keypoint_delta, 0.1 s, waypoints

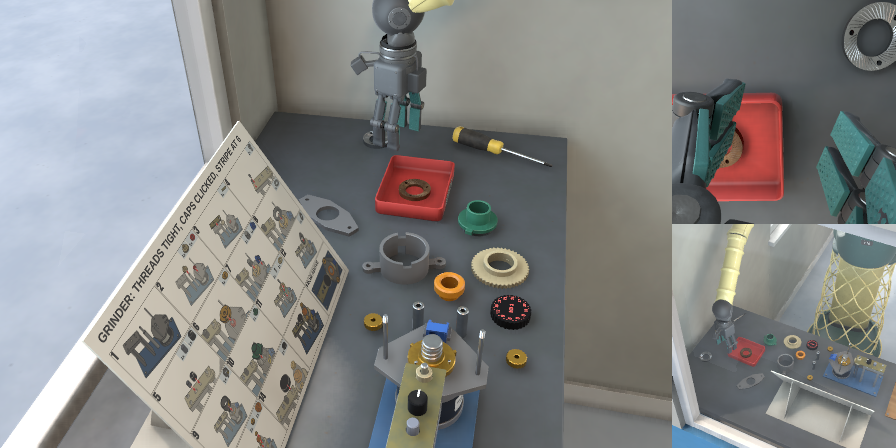R 81 677 1111, 0 100 -1, 56 1 83, 68. Base. Camera 760, -3 63 78, 100 5 0

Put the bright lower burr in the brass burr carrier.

R475513581500500501501499500 B500500500
